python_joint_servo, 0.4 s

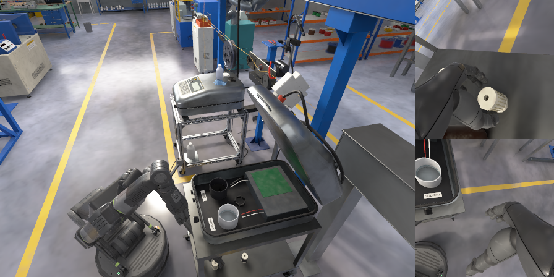R joints 170 -2 -95 38 -60 115 -135, 516 2 898, -37 0 -93, 93 0 -37, 96, tips 15 -12 123, 21 106 124, 4 106 125, -13 107 122, -28 104 102. L joints 39 11 -21 64 -3 -40 29, 608 204 59, 0 0 -100, -100 -8 0, 63, tips 15 -8 124, 24 -86 126, 7 -86 125, -10 -40 66, -21 -39 60. Torso joints 37. Camera 927 -393 1710, -41 66 -62, 85 52 -1
right.servo_j([2.961, -0.028, -1.666, 0.672, -1.039, 2.008, -2.349])
right.gripper.move(0.096)
right.move_thumb(0.015, -0.012, 0.123)
right.move_index(0.021, 0.106, 0.124)
right.move_middle(0.004, 0.106, 0.125)
right.move_ring(-0.013, 0.107, 0.122)
right.move_little(-0.028, 0.104, 0.102)
left.servo_j([0.685, 0.183, -0.367, 1.121, -0.053, -0.693, 0.512])
left.gripper.move(0.063)
left.move_thumb(0.015, -0.008, 0.124)
left.move_index(0.024, -0.086, 0.126)
left.move_middle(0.007, -0.086, 0.125)
left.move_ring(-0.010, -0.040, 0.066)
left.move_little(-0.021, -0.039, 0.060)
torso.move(0.037)

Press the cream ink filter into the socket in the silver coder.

left.servo_j([0.699, 0.167, -0.365, 1.051, -0.071, -0.640, 0.520])
left.move_index(0.024, -0.085, 0.126)
left.move_little(-0.021, -0.039, 0.059)
